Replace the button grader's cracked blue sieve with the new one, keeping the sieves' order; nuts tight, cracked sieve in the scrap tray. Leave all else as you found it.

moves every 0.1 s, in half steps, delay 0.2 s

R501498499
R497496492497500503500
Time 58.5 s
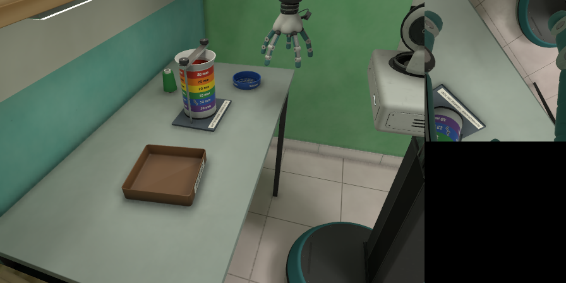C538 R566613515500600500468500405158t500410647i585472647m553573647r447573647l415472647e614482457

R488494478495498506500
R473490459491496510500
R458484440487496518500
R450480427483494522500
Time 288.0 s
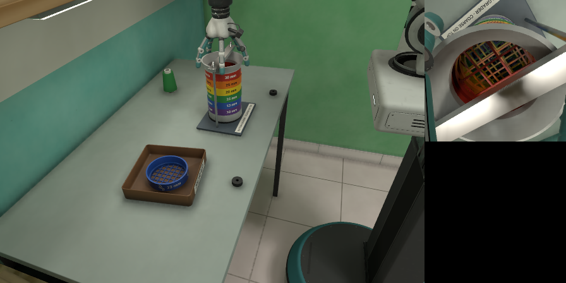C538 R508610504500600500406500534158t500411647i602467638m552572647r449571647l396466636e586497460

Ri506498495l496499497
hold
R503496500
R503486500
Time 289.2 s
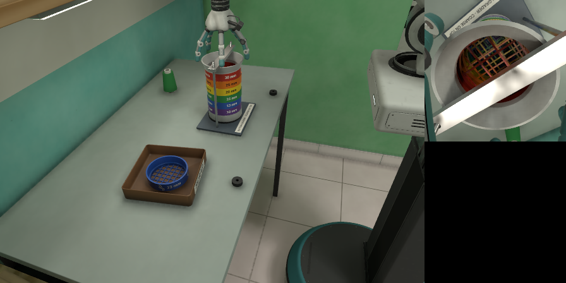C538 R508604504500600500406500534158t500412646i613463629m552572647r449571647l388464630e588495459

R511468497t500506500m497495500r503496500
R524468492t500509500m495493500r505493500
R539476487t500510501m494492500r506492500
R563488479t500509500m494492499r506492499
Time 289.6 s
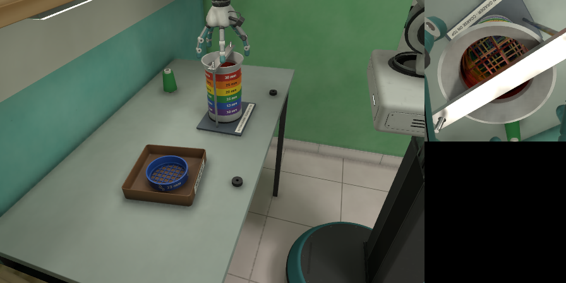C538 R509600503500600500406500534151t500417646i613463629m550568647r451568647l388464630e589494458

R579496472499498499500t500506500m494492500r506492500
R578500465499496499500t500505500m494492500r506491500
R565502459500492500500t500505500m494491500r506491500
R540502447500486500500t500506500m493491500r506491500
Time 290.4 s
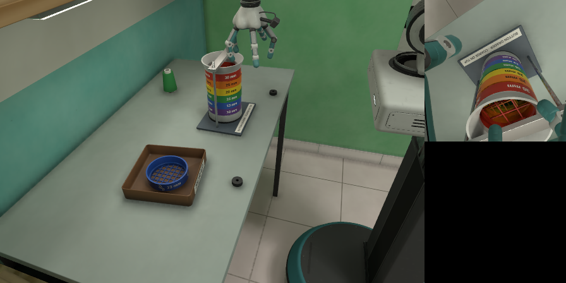C538 R529599482500600500402500518101t500437647i613463629m533546647r467545647l388464630e608482446

R483510400500464500500t500508500m493490500r507490500
R485524410499464499500t500509500m493491500r507490500
R487542420497466500500t500510500m493491500r507490500
R488558427499466501500t500510500m493491500r507491500
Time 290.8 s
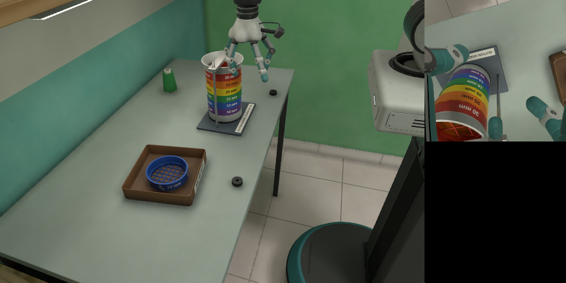C538 R525601463500600501400500495078t500446647i613463629m526535647r474535647l388464630e607481441

R488566430499466501500t500511500m497495500r503495500
R490572431499464501500t500511500m497495500r503496500
R490574431499464501500t500511500
R490574431499464501500t500502499m499498499r502498499
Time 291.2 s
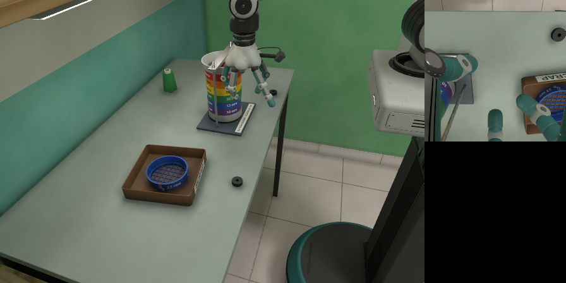C538 R522614446500600500405500469055t500459647i613463629m519527647r481526647l388464630e599484438

R490572431499464501500t500506497i498501501m496494497r504494497l501500501
R490572431499466501500t500503500i500501500m499500500r500499500l499500499
R490572431499466501500t500503500m499499500r501498500l499500499
R490572431500464500500t500507498i497501503m496495498r504495498l502500501
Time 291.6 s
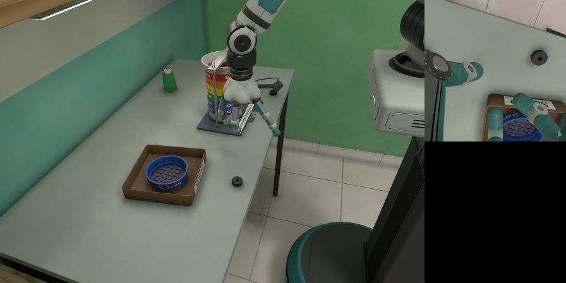C538 R518633429500600500419500442041t500468645i611464630m516522645r484522645l388464630e584492431

R490572434500464500500t500500501i501499499m501502501r499502501l499499498
R490570440499468501500t500500501i501499499m502503501r498503501l496499497
R494564448499474501500l496499496
R497550468499484501500l496499496
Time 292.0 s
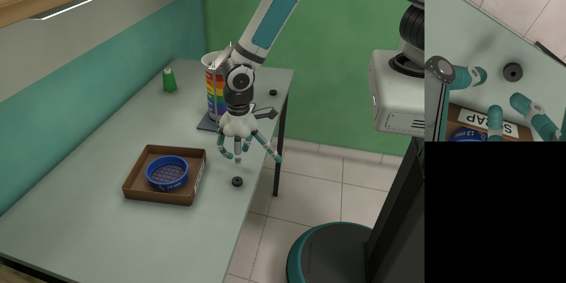C538 R515649414500600501437501423041t500470646i612464630m516523646r484522646l391464633e573503423

R499536486499492501500
R501518499
hold
hold
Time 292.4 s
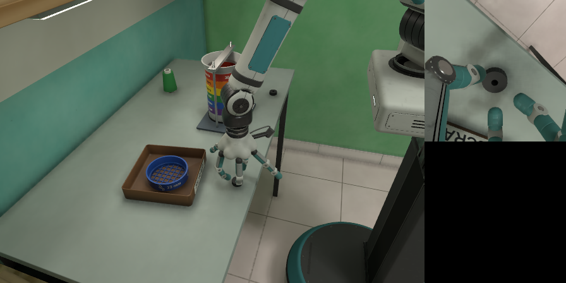C538 R514658409500600500443500418043t500470646i613463629m517524646r483524647l387463629e568508420

hold
hold
hold
R503496503
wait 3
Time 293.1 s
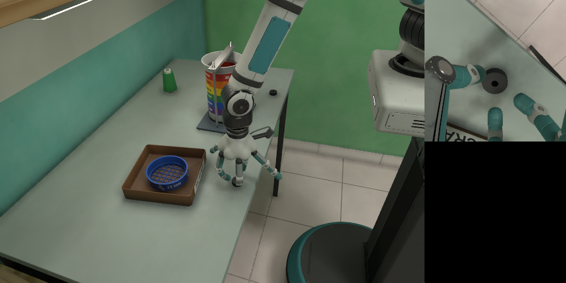C538 R514658410500600500443500418044t500470646i613463629m517524646r483524647l387463629e568509420

R501508501m500499500r500499500
R501516501t500504499i498500501m498496499r503496499l502501502
R501522501t500501500i500500499m500499500r501499500l500500501
R501522501t500503499i500501500m498498499r502498499l501500501
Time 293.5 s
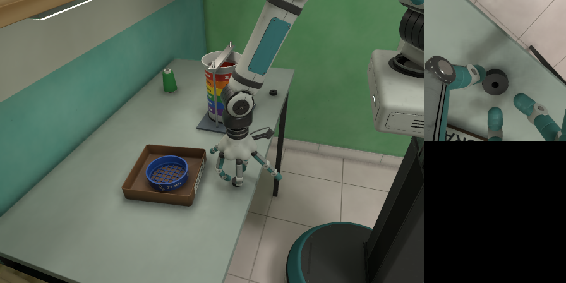C538 R514660410500600500443500418041t500471646i612464630m517523646r483523646l387463629e567510420

R501520501t500499501i502500499m500501501r499502501l500500499
R501514501i501500500
R504508501l497499497
Rl498499498
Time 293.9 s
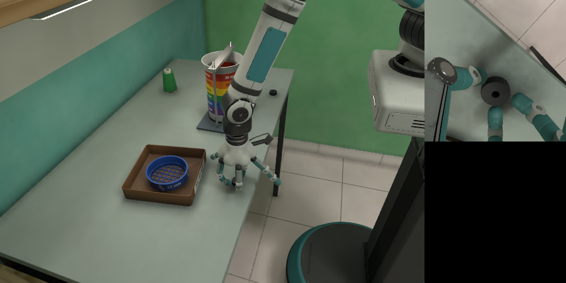C538 R514664410500600500443500418039t500472646i613464629m516523646r484522646l390464632e565513419

R501498501
Rl496499496
Rt500502500m499498500r501498500l497499497
Rt500505500m497495500r503495500
Rt500505500
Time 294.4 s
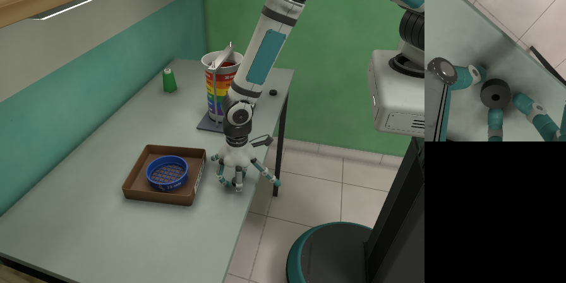C538 R514665410500600500443500418041t500471647i613464629m517523647r483523647l390464632e564514419

Rt500505500m496495500r504495500
Rm498498499r502498499
Rt500504498i499500500m497496498r503496498l498499498
Rt500508496i497501503m495494496r505494496l501500500
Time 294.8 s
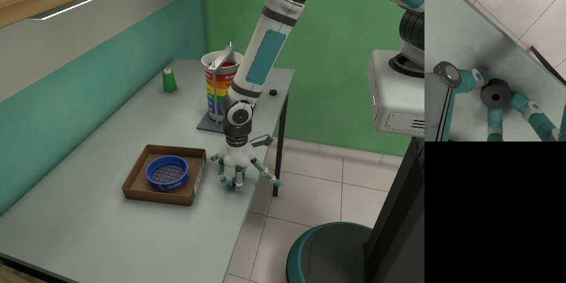C538 R514665410500600500443500418031t500477647i613464629m514519647r486519647l390464632e564514419

Rt500511494i494502505m494492495r506492495l504501503
R503496500t500510495i494502505l506502505
R503482500i494502505l505502504
R503468503i494502505l503501502
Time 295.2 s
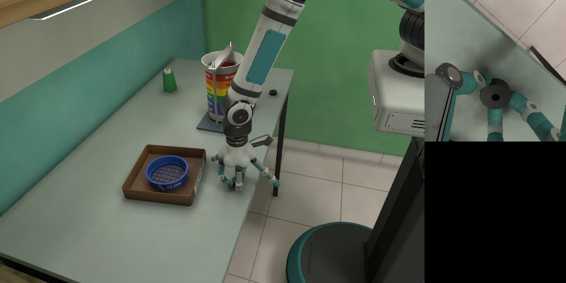C538 R514665410500600500443500418026t500479646i609465633m512517646r488517646l395466636e564514419

R503458503i494502504r505493496
R503454503i494502504
R500448506500496500500i494501504l498500499
R501444514499492499500i493502504
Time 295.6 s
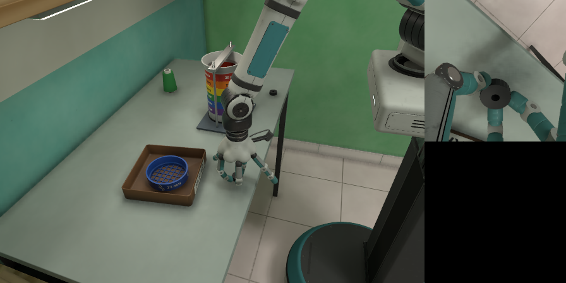C538 R514659410500600500443500418026t500479646i602467638m512517646r488517646l402468641e567510420

R497440533499482499500
R492438553500472500500
R489436563500466500500i497501501m494493496
R489436566500464500500i497501501
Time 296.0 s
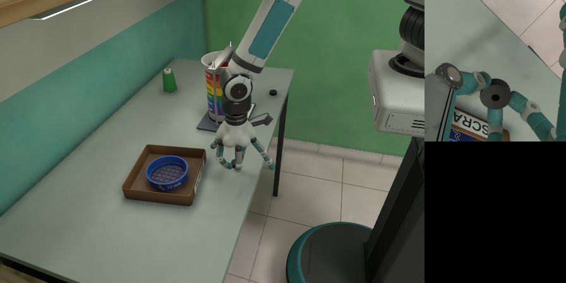C538 R514648413500600499449500414026t500479646i594469643m512517646r488517646l401468641e573502423

R487438567501464501500i497501501
R487438567501462501500
R487438567501462499500
R489438568501464499500
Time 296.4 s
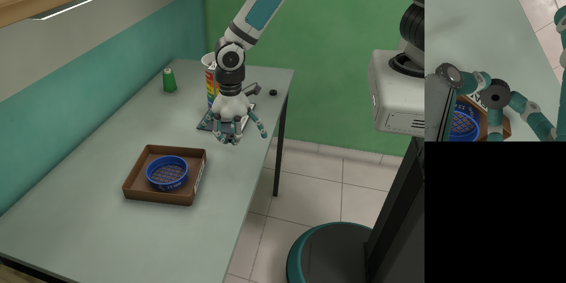C538 R511634427500600499474499404025t500479646i590471644m512517646r488517646l400468640e580496431

R490438567500464500500
R490436567500462500500
R489436568500462500500
R487438567501462501500
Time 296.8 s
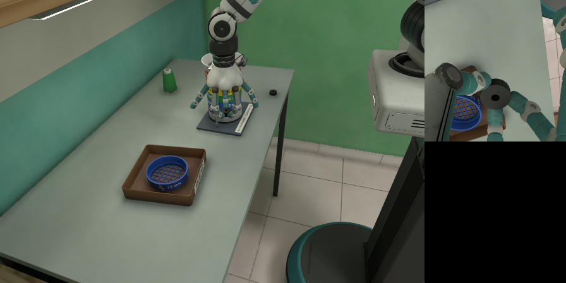C538 R507619444500600499505499400025t500479646i590471645m512517646r488517646l400468640e587491438

R487438567501464501500
R489438568500464500500
R487442570500462500500
R489450571500462500500
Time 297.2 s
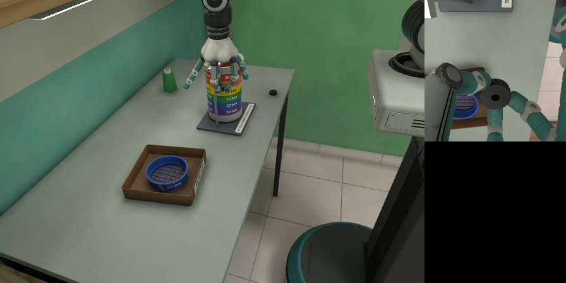C538 R505607456500600500530500405025t500479646i590471645m512517646r488517646l400468640e590489441

R488464576500464500500
R488478576501466501500
R490490561501474501500
R495496541501482499500
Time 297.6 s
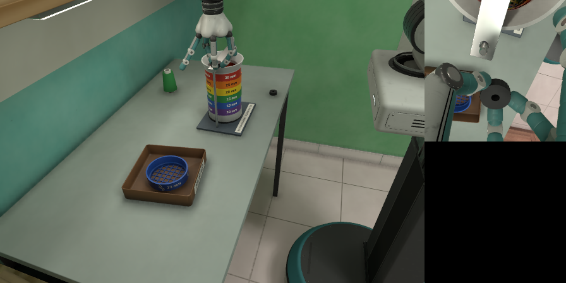C538 R502597472500600499556499417025t500479646i590471645m512517646r488517646l400468640e590490446

R498498520
R502498507501498501500
hold
hold
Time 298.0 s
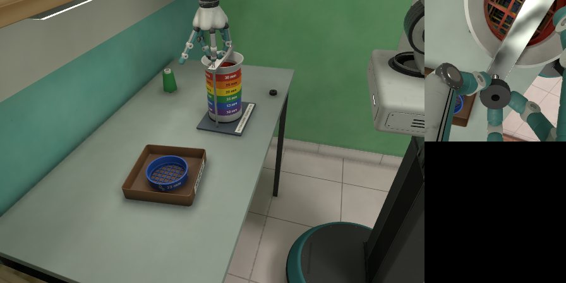C538 R500596482501600500567499426025t500479646i590471645m512517646r488517646l400468640e588492450

R503500500
hold
R503500500
R503500500
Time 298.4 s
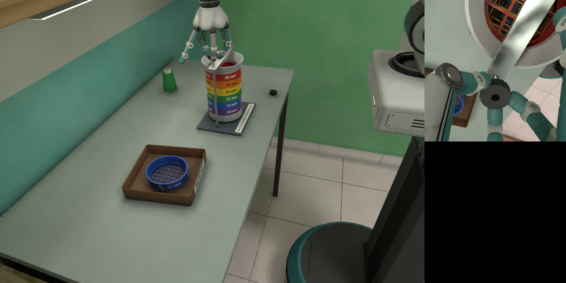C538 R500596482500600500567500426025t500479646i590471645m512517646r488517646l400468640e588492450

hold
hold
hold
R503502500r506494496
R504506498
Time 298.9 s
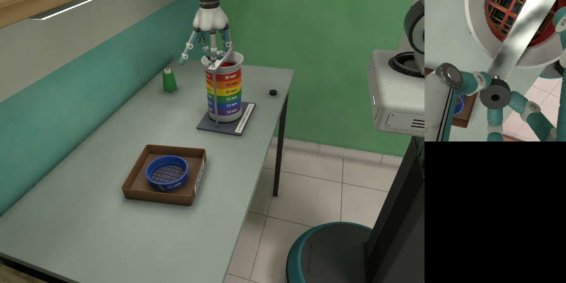C538 R500596482500600500567500426025t500479646i590471645m512517646r488517646l400468640e588492450

R506508500
R504506501
hold
hold
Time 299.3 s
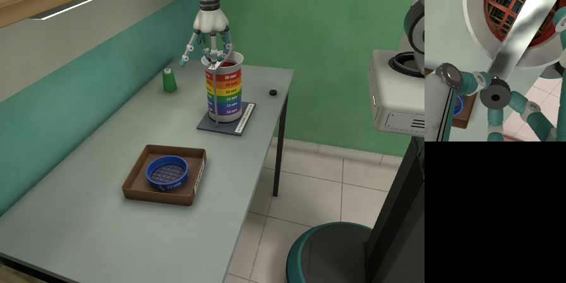C538 R500598481500600500567500426026t500479646i590471645m512517646r488517646l400468640e588492450

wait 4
R503496503
hold
hold
hold
R504504501
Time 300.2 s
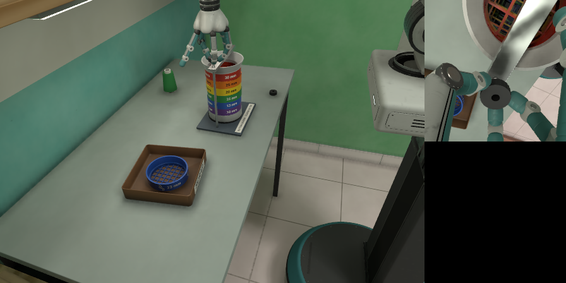C538 R500598481500600500567500426026t500479646i590471645m512517646r488517646l400468640e588492450

R504510501
R504512501
R504512501
hold
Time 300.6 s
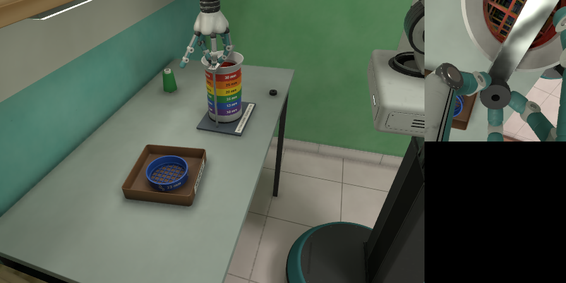C538 R500599481500600500567500426026t500479646i590471645m512517646r488517646l400468640e587492450

R503500503
hold
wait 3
R503500503500502500500
R503500503500504500500
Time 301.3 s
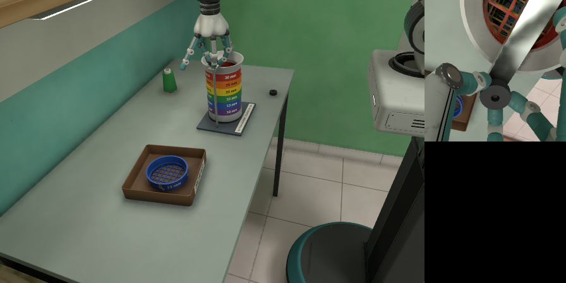C538 R500600481500600500567500426025t500479646i590471645m512517646r488517646l400468640e587493450

R504500501500506500500
R504500501500514500500
R503500503500548500500
R503500503500586500500
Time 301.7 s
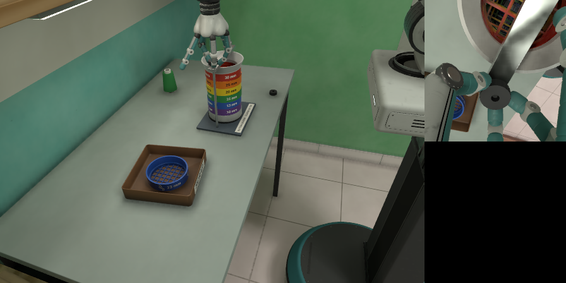C538 R500600481500600500564500423025t500479646i590471645m512517646r488517646l400468640e587493450

R504500501500602500500
R504500501500606500500
R504500501499606501500
R504500501499604501500
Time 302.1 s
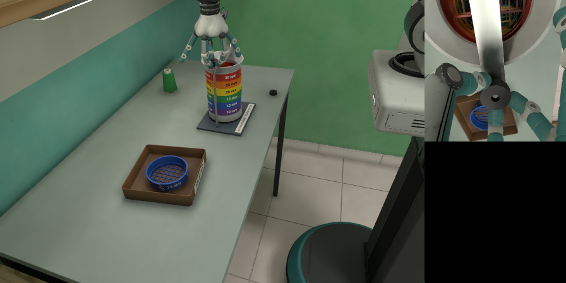C538 R500601481500600500497500400025t500480645i590471645m512517646r488517646l400468640e586493450

R504500501500604500500
R504500501499606499500
R504500501499606499500
R504500501500604500500
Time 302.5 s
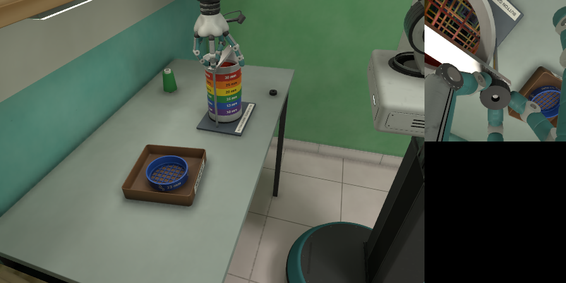C538 R500601481500600500426500432025t500480645i590471645m512517646r488517646l400468640e587493450

R504500501500604500500
R504500501500606500500
R504500501500606500500
R503500500500604500500m493493496r505492497
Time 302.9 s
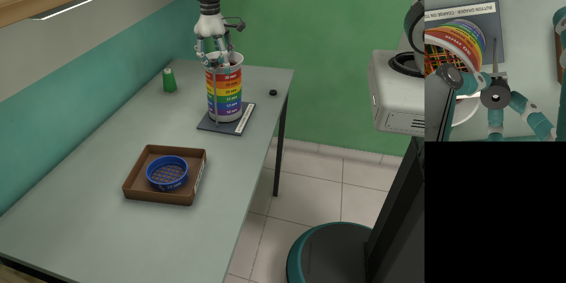C538 R500601482500600500400500505026t500480645i590471645m513517646r488517646l400468640e587493450

R503500500500604500500
R503500500500604500500
R503500500500604500500
R501502501500606500500
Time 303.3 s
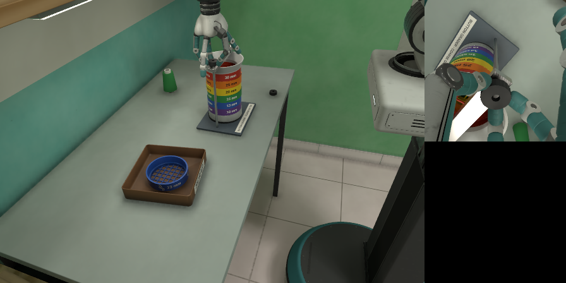C538 R500601481500600500433500575025t500480645i590471645m513517646r488517646l400468640e587493450

R501502501499606501500
R504500501499604501500
R504500501500604500500
R501502501500606500500
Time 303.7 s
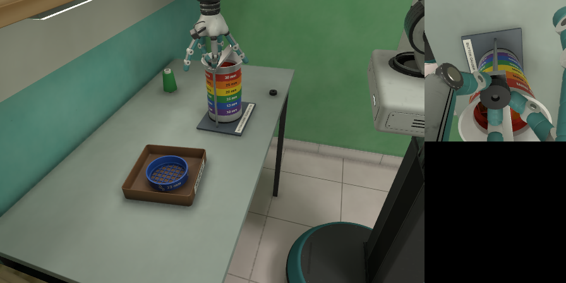C538 R500601481500600500507500600025t500479646i590471645m512517646r488517646l400468640e587493450

R501502501500606500500
R501500501500604500500
R501502501500604500500
R503502503499606501500
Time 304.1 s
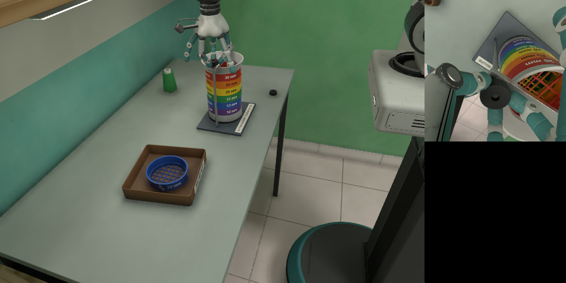C538 R500601481500600500576500565025t500479646i590471645m512517646r488517647l400468640e586493450

R503500503499606501500
R503500503500598500500
R503502503500560500500
R503502503500520500500
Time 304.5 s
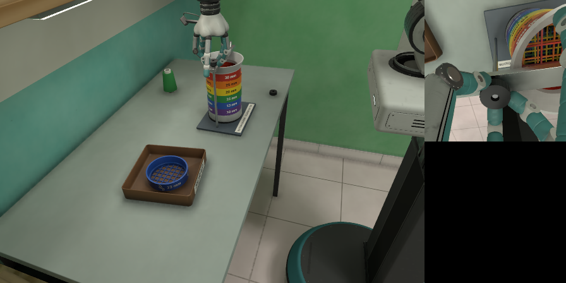C538 R500601481500600499600500493025t500479646i590471645m512517646r488517647l400468640e586493451

hold
hold
R503498503500500500500
hold
Rt500509496m493494496r507493495
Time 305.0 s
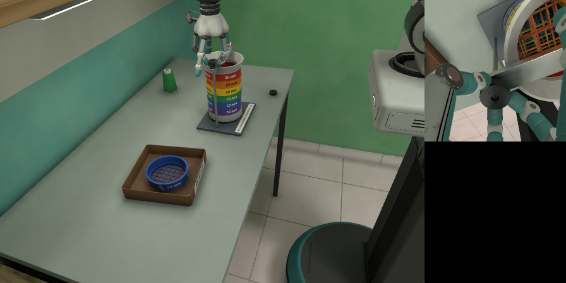C538 R500601481500600499599500484025t500479646i590471645m512517646r488517647l400468640e586493451

hold
R504498501500500500500
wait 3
R503500503500498500500t500506497m496496497r505495497
R503500503501496501500t500502499m499499499r501499499
R503498503501492501500t500499500m500501500r500501500
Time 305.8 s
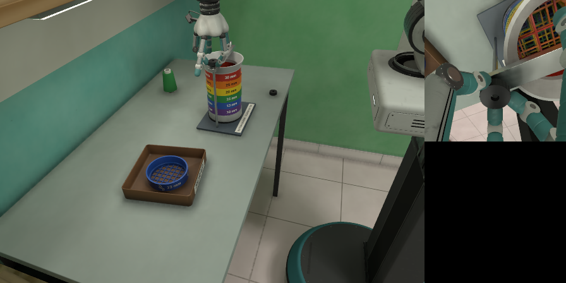C538 R500601481501600499599499484025t500479646i590471645m512517646r488517646l400468640e586493451

R503494503500482500500
R503494503500448500500t500499500m501501500r500501500
R503496503500414500500
R504496501499398501500t500497500m502502500r499503500
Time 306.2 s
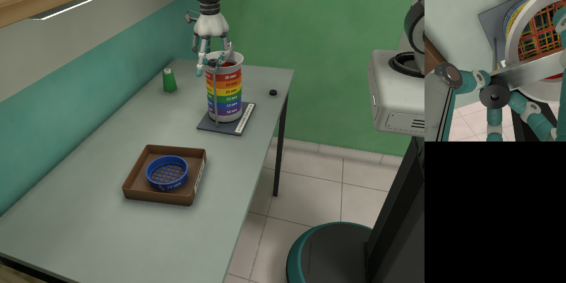C538 R500600481500600500600500491029t500477646i590471645m512518646r486518647l400468640e586493450

R503498500499396501500t500494499i509497495m504505500r497505499l495498496
R503498500500394500500t500494500i516495491r497505500l491497493
R501498501500394500500t500497500i516495490l492497494
R501498501500396500500i513496490l495498496
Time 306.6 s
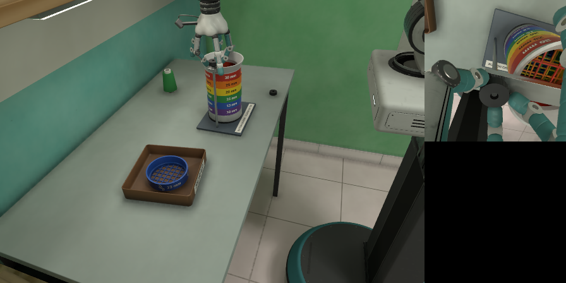C538 R500600482500600500575500566037t500473646i594469642m515521646r484521646l399467639e587493450

R504498501500396500500i509497493l496498496
R504498501499394501500i506498495l495498495
R504498501499394501500l496499496
R501498501500396500500m501500500l494498494
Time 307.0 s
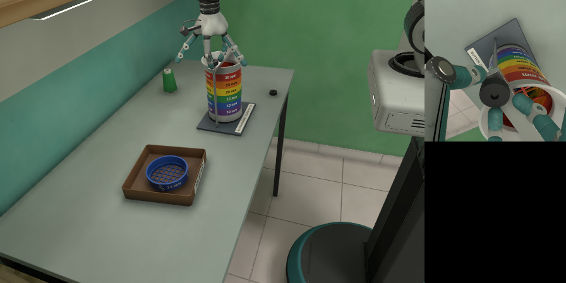C538 R500600482500600500515500599042t500471646i609465632m516523646r483523647l392465634e587493450

R501498501500396500500
R503498500500394500500i501500499l496499496
R504498501500394500500l496499496
R504498501500396500500
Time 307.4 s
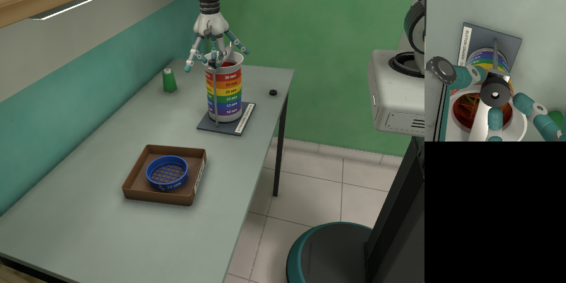C538 R500600482500600500440500580042t500471646i612464630m517523646r483523647l391464633e587493450

R503500503500396500500l496499496
R501498501499394501500
R501498501499394501500
R503498500500396500500
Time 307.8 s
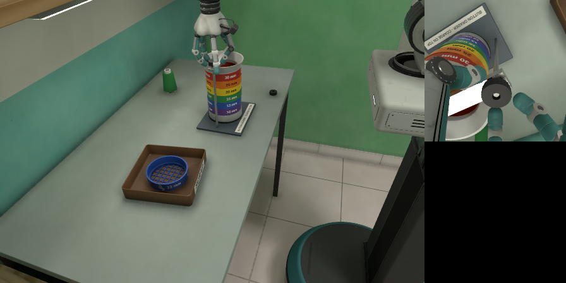C538 R500600482500600500400500503042t500471646i613464629m517523646r483523647l391465633e587493450

R504498501500396500500
R503498500500396500500
R504498501501394501500
R504498501501394501500
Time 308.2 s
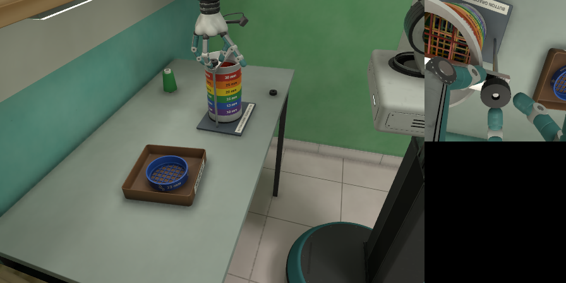C538 R500600482500600499428500431042t500471646i613464629m517523646r483523647l391465633e587493451

R503498500500396500500
R501498501500396500500
R501498501500394500500
R504498501500394500500
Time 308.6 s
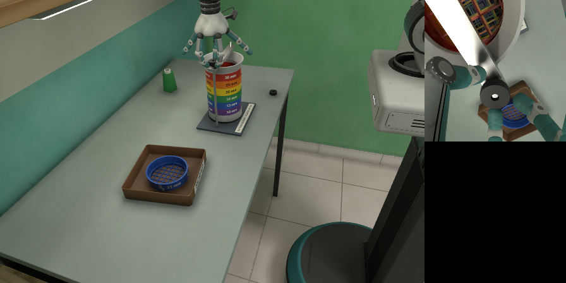C538 R500600481500600500489500401042t500471646i613464629m517523646r483523647l391465633e587493450

R504498501499396501500
R504498501499396501500
R501498501500422500500
R501498501500466500500
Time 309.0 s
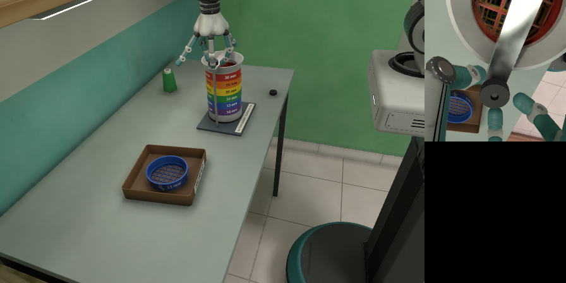C538 R500600481500600500564500423042t500471646i613464629m517523646r483523647l391465633e587493450

hold
R504498501500500500500
Rt500499500
Rt500503500m498498500r502497500
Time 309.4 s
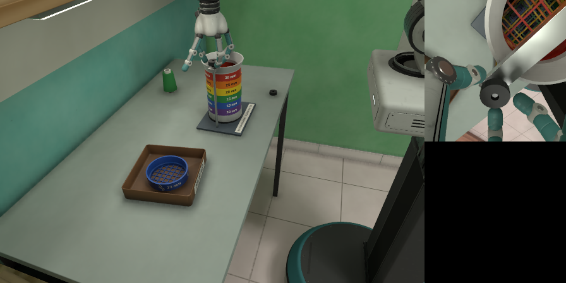C538 R500600482500600500586500450042t500471646i613464629m517523646r483523647l391465633e587493450

R503500500t500506500m496495500r503496500
R503500500500502500500t500509500m497497500r503496500
Rt500504500m497496500r503496500
R504498501500504500500t500502500m497496500r503496500
R504498501500508500500t500499500
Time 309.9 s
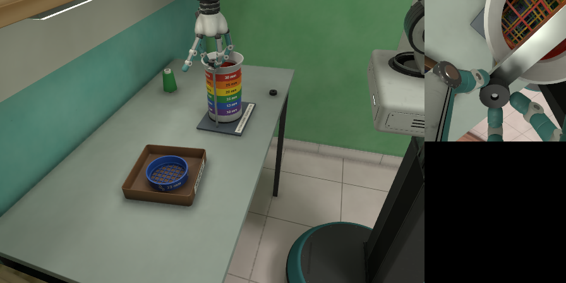C538 R500600481500600500586500449032t500477647i613464629m514520646r486520647l391465633e587493450

R504498501500534500500t500504498i499500501m499498498r502497498l497499497
R503500500500574500500t500509496i494501505m497496497r504495496l500499500
R501500501500598500500t500512494m496495496r504492495l503501503
R501498501500604500500t500511495i494502505l505502504
